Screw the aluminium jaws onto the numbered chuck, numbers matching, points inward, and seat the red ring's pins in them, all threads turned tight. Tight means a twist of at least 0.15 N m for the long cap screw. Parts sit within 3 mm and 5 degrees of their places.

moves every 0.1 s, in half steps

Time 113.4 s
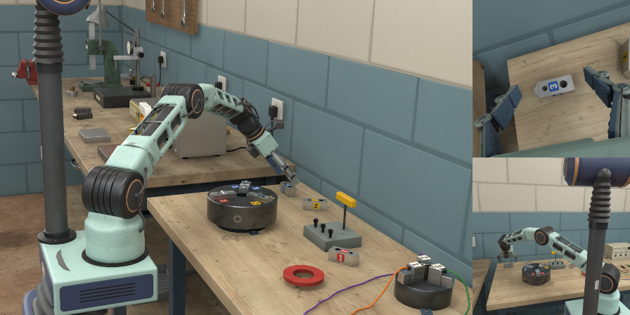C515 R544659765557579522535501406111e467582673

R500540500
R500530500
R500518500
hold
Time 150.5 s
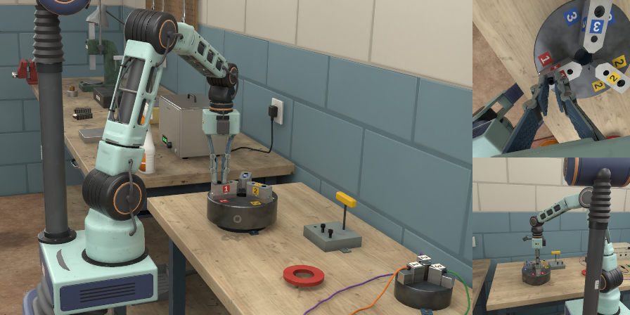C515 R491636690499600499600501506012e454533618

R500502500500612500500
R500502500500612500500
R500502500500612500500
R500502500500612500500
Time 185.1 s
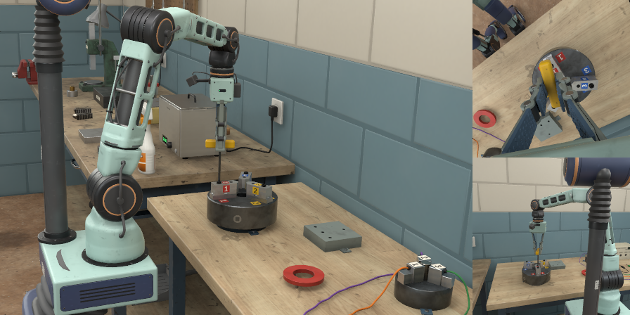C515 R491613689500600501503499600016e453531611

R500502500500612500500
R499502501500614500500
R499500501499614499500
R499500501500614500500
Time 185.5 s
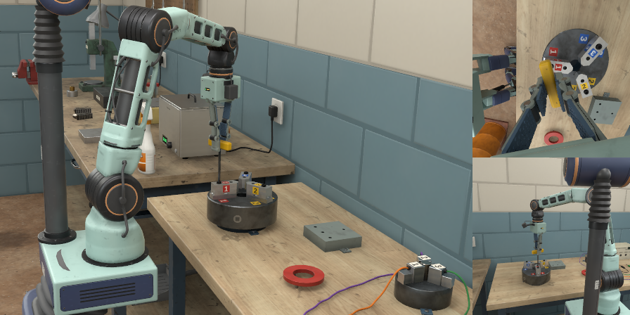C515 R491613690501600500579499562016e452531611

R500500500500616500500
R500500500500616500500
R500500500500616500500
R500500500500614500500
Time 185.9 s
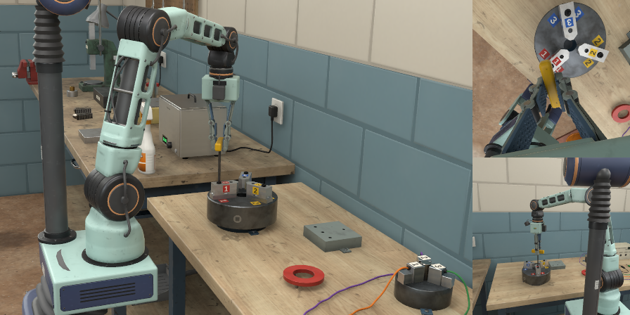C515 R491613690501600500598500479016e451531612

R500500500500614500500
R500500500500612500500
R500500500500616500500
R500500500500616500500
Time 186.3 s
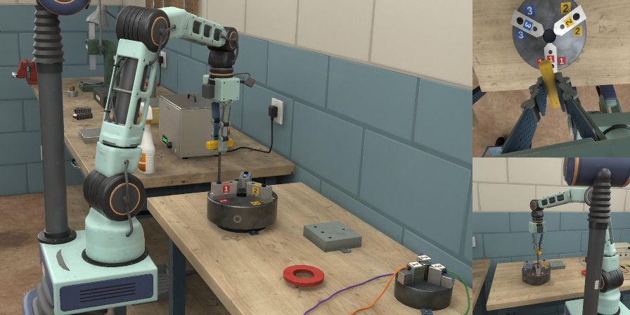C515 R491613690500600500547500412016e450531613

R500500500500614500500
R500500500500614500500
R500500500500614500500
R500502500500614500500
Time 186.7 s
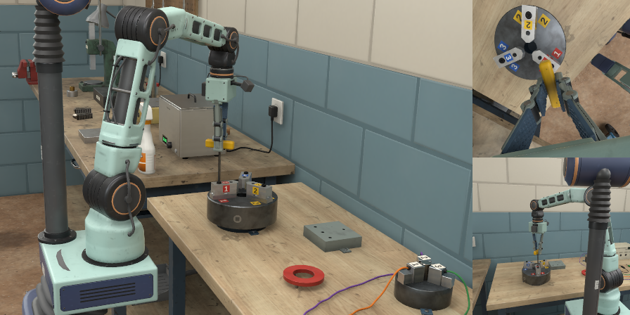C515 R491613690500600500463500407016e450531613

R500502500500616500500
R500502500500616500500
R500502500500614500500
R500502500500614500500
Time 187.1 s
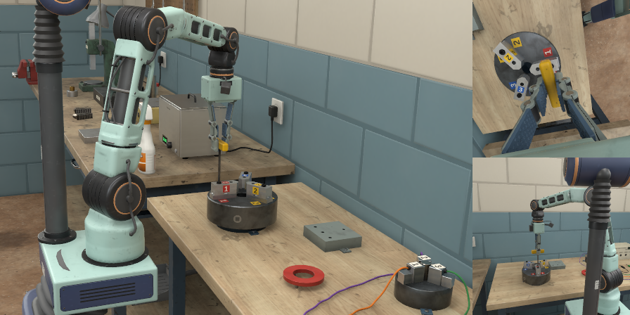C515 R491613690500600501405500469016e449531613

R500502500500616500500
R500498500500590500500
R500490500500544500500
R500488500500484500500
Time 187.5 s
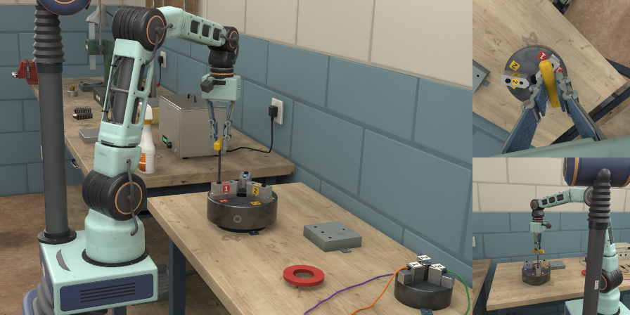C515 R491612690500600501402500518016e448531613

R500492500500426500500
R501498501500394500500
R500498503500384500500
R500500500500384500500
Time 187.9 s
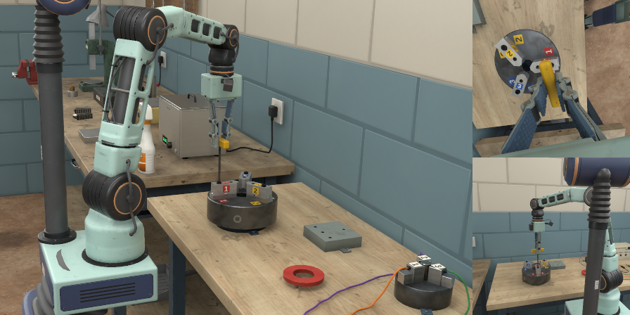C515 R491611690500600501418500443016e449531613

R500500500500384500500
R500500500500382500500
R500500500500382500500
R500500500500384500500
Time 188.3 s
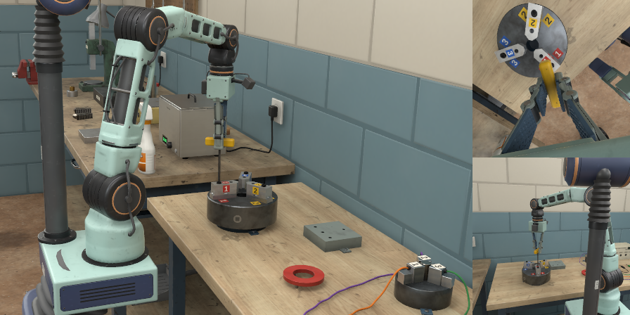C515 R491612690500600500493500400016e449531613

R500500500500384500500
R499500499500382500500
R499500499500382500500e509500495
R500498500500384500500
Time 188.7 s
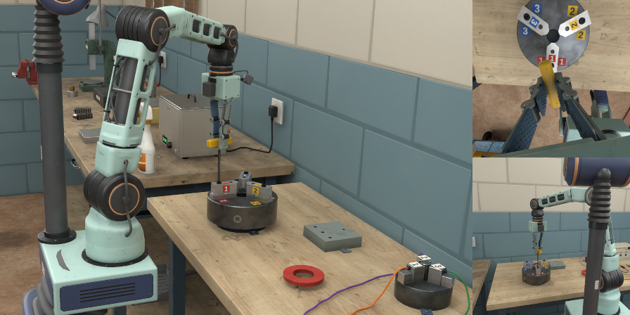C515 R491612690500600500574500432016e450531612

R501500499500384500500
R500500500500382500500
R500498500500382500500
R500498500500382500500
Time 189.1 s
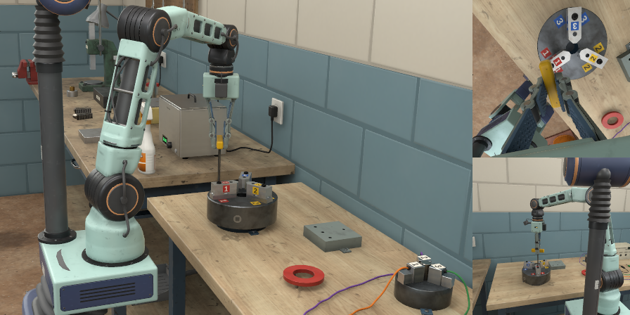C515 R491611690500600501599500515016e451531612

R501500499500384500500
R500500500500384500500
R500500500500382500500
R500500500500384500500
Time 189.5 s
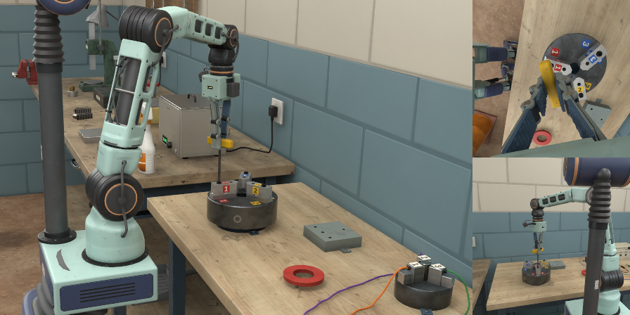C515 R491612689500600500550499586016e452531611

R500500500500382500500
R500500500501382499500
R500500500501382499500
R500500500500410500500
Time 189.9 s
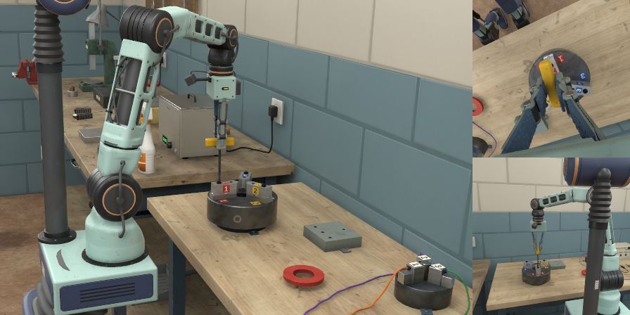C515 R491612689501600501467499594016e453531610

R501504499499458501500
R500506500
R500508500
R500508500
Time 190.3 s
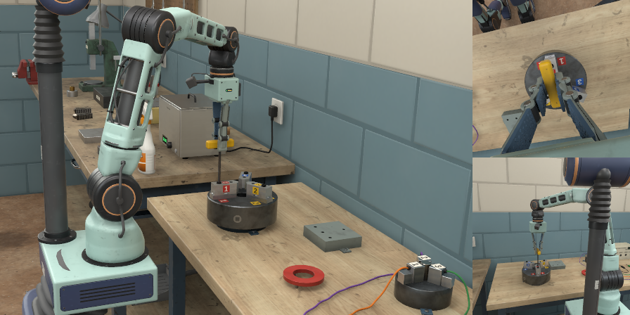C515 R491613690500600501457500590017e454531611

hold
hold
hold
R500498500500546500500
R500500500500590500500
